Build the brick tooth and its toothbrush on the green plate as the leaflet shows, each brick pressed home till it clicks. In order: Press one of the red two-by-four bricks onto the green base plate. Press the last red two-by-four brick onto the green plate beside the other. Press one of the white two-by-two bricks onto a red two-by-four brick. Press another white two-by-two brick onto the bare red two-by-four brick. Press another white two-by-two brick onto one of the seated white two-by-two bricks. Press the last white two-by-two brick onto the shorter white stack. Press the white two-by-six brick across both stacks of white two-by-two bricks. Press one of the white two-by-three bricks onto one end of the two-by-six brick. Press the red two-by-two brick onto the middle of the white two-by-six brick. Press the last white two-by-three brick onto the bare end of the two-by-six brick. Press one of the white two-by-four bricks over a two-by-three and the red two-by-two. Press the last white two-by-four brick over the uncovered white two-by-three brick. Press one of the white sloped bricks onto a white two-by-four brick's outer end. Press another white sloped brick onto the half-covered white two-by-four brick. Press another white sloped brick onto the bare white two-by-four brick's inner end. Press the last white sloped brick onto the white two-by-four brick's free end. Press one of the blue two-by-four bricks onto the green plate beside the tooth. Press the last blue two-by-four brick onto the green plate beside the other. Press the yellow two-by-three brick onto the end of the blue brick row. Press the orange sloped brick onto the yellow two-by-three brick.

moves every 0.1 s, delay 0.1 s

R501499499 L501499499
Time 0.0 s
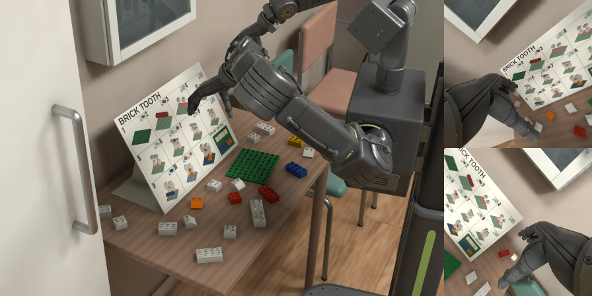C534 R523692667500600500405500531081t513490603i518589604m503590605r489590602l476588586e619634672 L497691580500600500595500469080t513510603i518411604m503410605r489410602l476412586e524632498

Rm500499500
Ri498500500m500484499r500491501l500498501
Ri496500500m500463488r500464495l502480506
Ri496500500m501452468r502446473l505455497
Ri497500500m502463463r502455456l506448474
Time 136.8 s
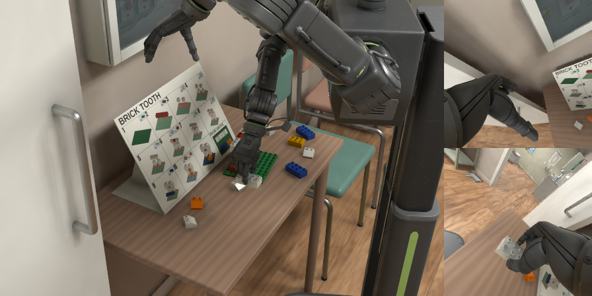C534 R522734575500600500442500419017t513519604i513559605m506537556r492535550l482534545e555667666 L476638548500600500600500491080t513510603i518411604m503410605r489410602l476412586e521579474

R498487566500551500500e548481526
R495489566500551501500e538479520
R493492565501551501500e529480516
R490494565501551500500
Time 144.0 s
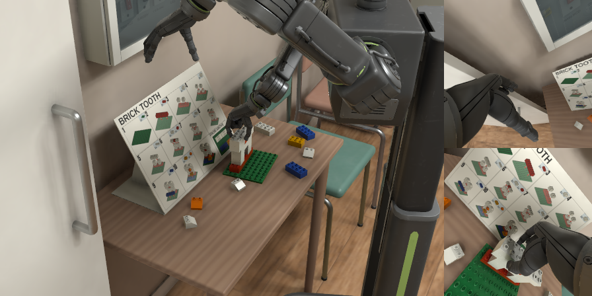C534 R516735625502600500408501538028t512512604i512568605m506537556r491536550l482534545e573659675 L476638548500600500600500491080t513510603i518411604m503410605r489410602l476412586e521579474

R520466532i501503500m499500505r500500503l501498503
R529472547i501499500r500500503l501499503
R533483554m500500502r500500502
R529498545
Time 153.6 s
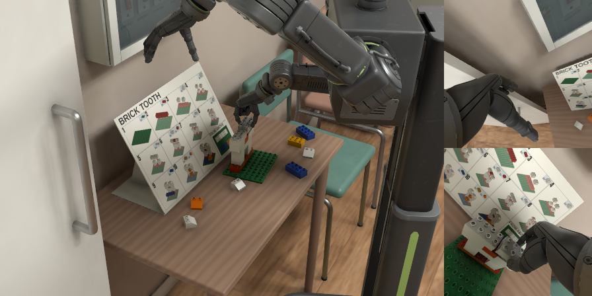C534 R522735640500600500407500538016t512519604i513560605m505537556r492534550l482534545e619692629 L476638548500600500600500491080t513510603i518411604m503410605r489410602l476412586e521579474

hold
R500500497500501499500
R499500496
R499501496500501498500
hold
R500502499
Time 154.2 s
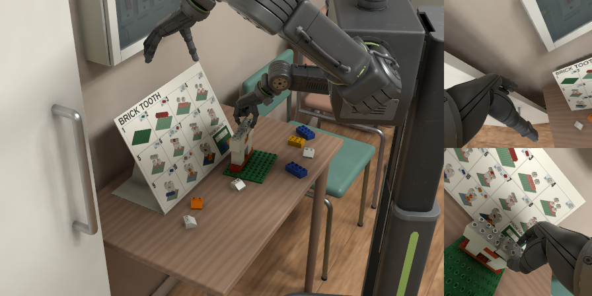C534 R522736639502600500408502539016t512519604i513560605m505537556r492534550l482534545e618693628 L476638548500600500600500491080t513510603i518411604m503410605r489410602l476412586e521579474

R500503499
hold
R501502500
hold
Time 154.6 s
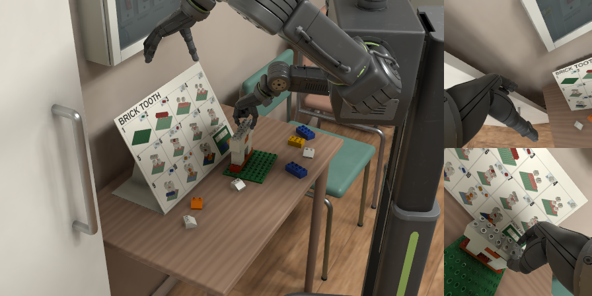C534 R522736639502600500408502539016t512519604i513560605m505537556r492534550l482534545e618693628 L476638548500600500600500491080t513510603i518411604m503410605r489410602l476412586e521578474

R501501500
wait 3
R501504500t502515496i502486497m500500501r500500501l500500501
R501508499t503529489i504473490r500501500
R501512499t506540479i507462480m500501499r500501499l500501500
R501515499i507462480l500501498
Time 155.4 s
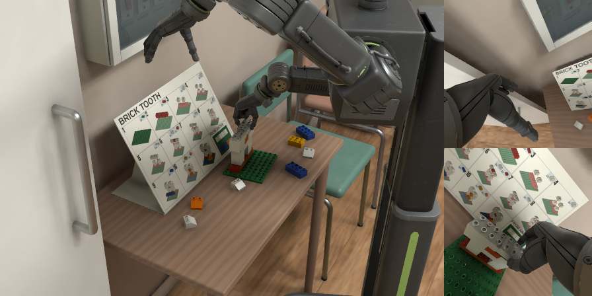C534 R522737639502600500408501539014t512521604i513559604m505537556r492535550l482534546e618693628 L476637548500600500600500491080t513510603i518411604m503410605r489410602l476412586e520578474

R501515500t506539480m500500498r500500498
Rm500500498r500501498
Rl500500499
hold
R500511501
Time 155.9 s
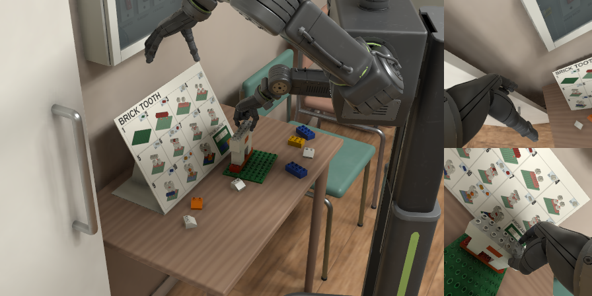C534 R522738639501600501408501539014t512522603i512559604m505537554r492536548l482535543e618693627 L477637547500600500600500491080t513510603i518411604m503410605r489410602l476412586e520579474

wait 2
R500506501t503521493i504479494
R500501501499500499500t500501500i500500501
R500500500t500499500i500501500
R500499500t500499500i499502500
R501497500t500499500i500502500 L501499500
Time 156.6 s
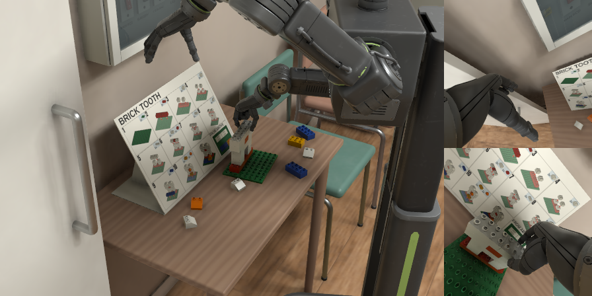C534 R522738639502600500408502539017t512519604i512561605m505537554r492536548l482535543e617694627 L476638548500600500600500491080t513510603i518411604m503410605r489410602l476412586e520579474

R501494500t500499500i500502500
R502487499t501490500i500509500m500499503r500500501l500500501
R500480496500498500500t501489500i500510500m500500505r500498505l501499504
R493474485500489500500t501491500i500508500m500500505r500499503
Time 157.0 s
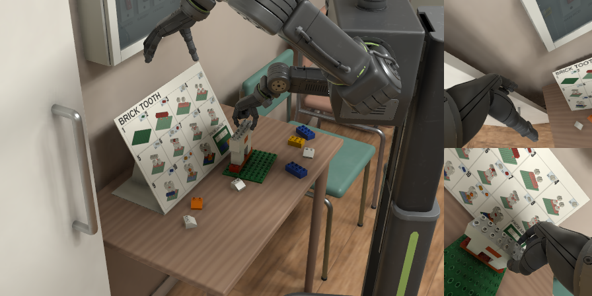C534 R522735639502600500408502538028t512512604i512569605m505537556r492536549l482534544e618693628 L476637548500600500600500491080t513510603i518411604m503410605r489410602l476412586e521578474

R486472471500477500500i500502500m500500505r500497504l500499502
R479477456500466501500m500500504r500498503l500500501
R475486447500458501500t500500501m500500503l500500501
R472496442500454501500m500500502
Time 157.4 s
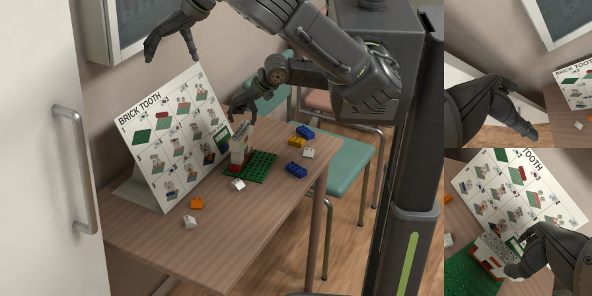C534 R517728630502600501401502514033t513508604i512571605m505537561r492533553l482534547e612692638 L476637548500600500600500491080t513510603i518411604m503410605r489410602l476412586e521578474

R472504441499453500500r500501502l500499503
R472511441499452500500r500501501l500500501
R472515441499452500500l500500501
R471518442499453500500r500500501l500500501
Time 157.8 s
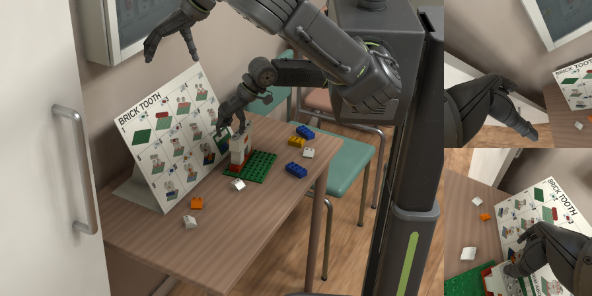C534 R507729611501600502407502463033t513508605i512571605m505537562r492533555l482533549e594692647 L476638548500600500600500491080t513510603i518411604m503410605r489410602l476412586e521578474

R471520442499453500500e434507496
R471522442498453501500
R471522441498453501500
R471522441498453501500
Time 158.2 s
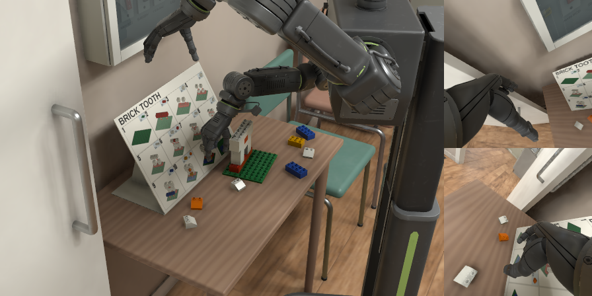C534 R498736592501600502438502421033t513508605i512571605m505537562r492533556l482533550e573694644 L476638548500600500600500491080t513510603i518411604m503410605r489410602l476412586e521578474

R471522441499453501500
R471524441499454500500
R471525441499455500500
R474528446499459500500e430482444
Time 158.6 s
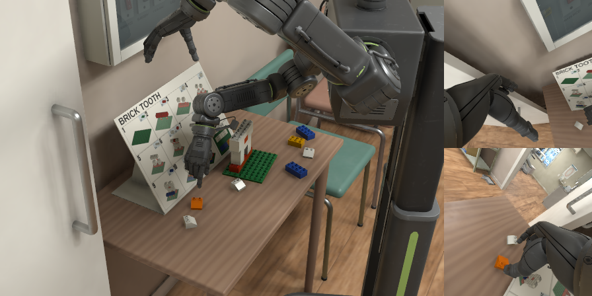C534 R487746571501600501492501400033t513508605i512571605m505537562r492533556l482533550e550694630 L476638548500600500600500491080t513510603i518411604m503410605r489410602l476412586e521578474

R479530455499464501500e438477446
R486528471500476501500e456480457
R492523485500486501500
R497515495
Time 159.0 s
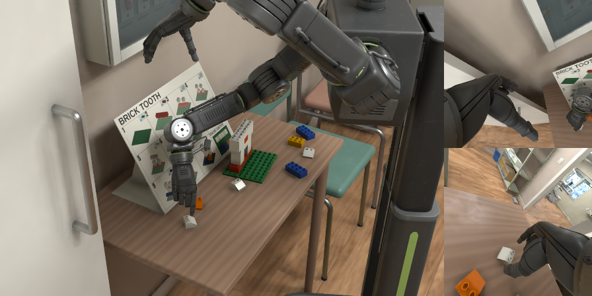C534 R481754559501600500523500403033t513508605i512571605m505537562r492533556l482533550e534688615 L476638547500600500600500491080t513510603i518411604m503410605r489410602l476412586e521578474

hold
R501503500500500501500
hold
R501500500
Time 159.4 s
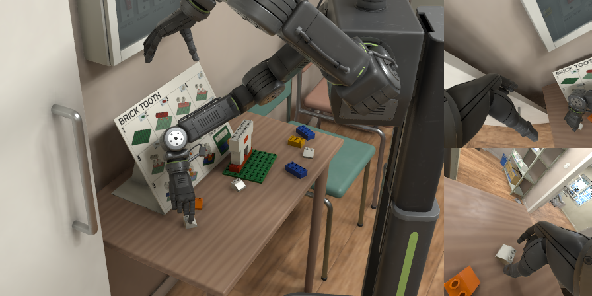C534 R481757559500600500526500403033t513508605i512571605m505537562r492533556l482533550e533688613 L476638548500600500600500491080t513510603i518411604m503410605r489410602l476412586e521578474

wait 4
R501499501
R501499502
hold
hold
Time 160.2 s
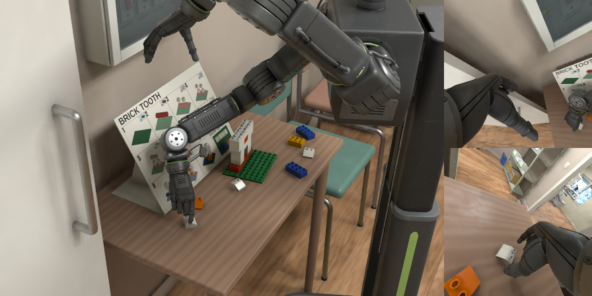C534 R481757559500600500526500403033t513508605i512571605m505537562r492533556l482533550e533688613 L476638548500600500600500491080t513510603i518411604m503410605r489410602l476412586e521578474

hold
R503506500t500501500i500496501
R504513500500499500500t500507500i500494501
R504517500t500509499
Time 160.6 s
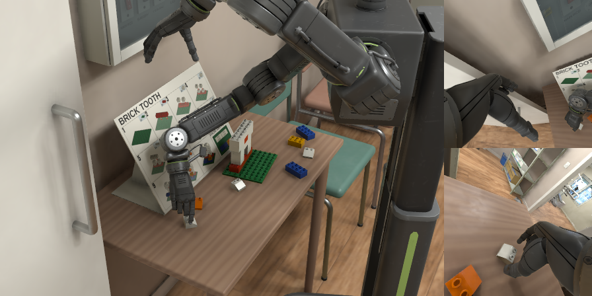C534 R481760559500600500526500403028t513511605i512567606m505537562r492533556l482533550e533688613 L476638548500600500600500491080t513510603i518411604m503410605r489410602l476412586e521578474

R502517500t500504500i500495500
R501512500t500504500i500495500
Rt500503500i501494499
Rt501515497i502484496m500500498r500500498l501500499
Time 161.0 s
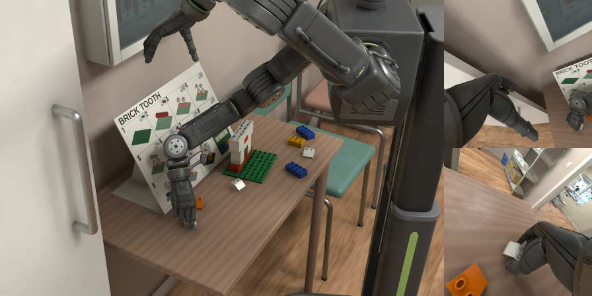C534 R481764559500600500527500404020t513516605i513562606m505537562r492533556l482533550e532688609 L476638548500600500600500491080t513510603i518411604m503410605r489410602l476412586e521578474

Rt500502499i500497499m499500500r500501500l501500500
Rt500499500i500502500m500500501
Rt500499500m500500501r500500501
hold
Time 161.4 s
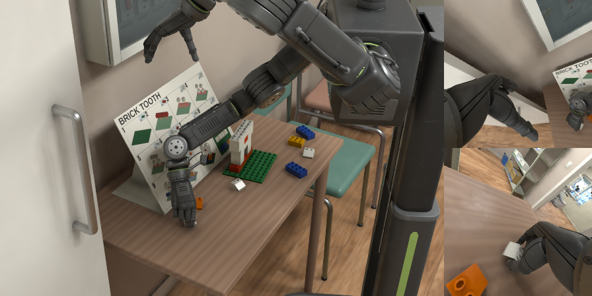C534 R481764559500600500527500404019t513517604i513561605m505537562r492534556l483533550e532688609 L476638548500600500600500491080t513510603i518411604m503410605r489410602l476412586e521578474

Rt500506499i500495499m500500499r500500499
Rt501511498i501490498m500500497r500500497l500500498
Rt501515497i501486497
R501494501t501510498i501490498m500500497
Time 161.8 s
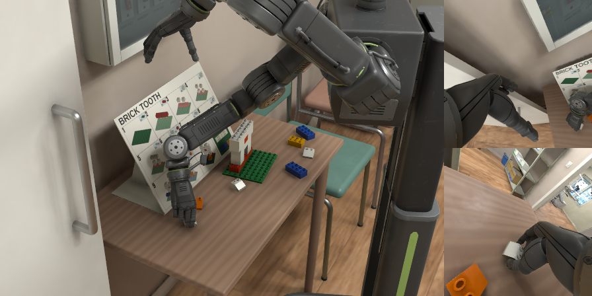C534 R481764559500600500527500404016t513519604i513559605m505537560r492534554l482533548e532688609 L476638548500600500600500491080t513510603i518411604m503410605r489410602l476412586e521578474

R502486501t501508499i501491499m500500497r500500498l500500498
R504471505500505500500t500507499i501493499r500500498
R507455511500512500500t500506499i501494499m500500497r500500498l500500498
R512445522500522500500t500506499r500500498l500500498
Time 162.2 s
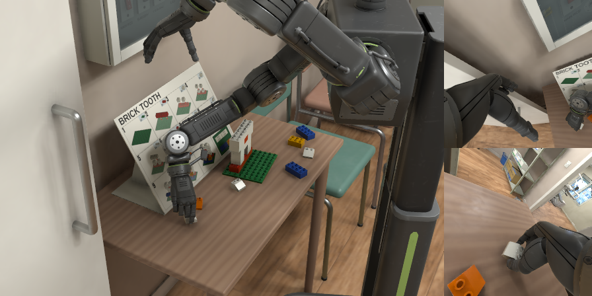C534 R482754561500600501519501402016t513519604i513559605m505537556r492534551l482533546e535689617 L476638548500600500600500491080t513510603i518411604m503410605r489410602l476412586e521578474

R519442533500532500500t500505499i500495499m500500498r499500498
R524446541499541500500m500501499r499501498l500501499
R527451546499547500500
R528456548499550500500i501496499
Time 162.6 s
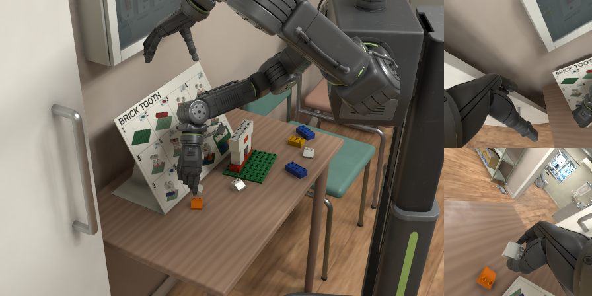C534 R488739572499600501482501402017t513519604i513559605m505537555r491534549l482534545e550690638 L476638548500600500600500491080t513510603i518411604m503410605r489410602l476412586e521578474

R528459549499551500500r500501500
R528463549499552500500t501504499m500500501
R528466550499552500500t500504499
R528471550499553500500
